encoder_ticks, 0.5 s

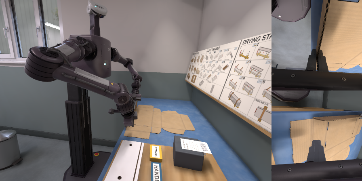R joints 33 75 -66 112 -44 11 109, 363 -188 77, 4 65 -76, -15 76 63, 0. L joints 52 69 -94 121 -36 -4 36, 314 122 56, 1 -57 -82, 100 0 2, 3. Torso joints 777. Base. Camera 496 -876 437, -16 96 -22, 98 17 3
2423,2901,1300,3327,1553,2175,3288,0,2639,2834,982,3421,1634,1998,2455,3,777,0,0,2048

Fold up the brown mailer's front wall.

2338,2931,1207,3395,1695,2161,3337,0,2639,2830,982,3411,1627,2013,2461,0,776,0,0,2048
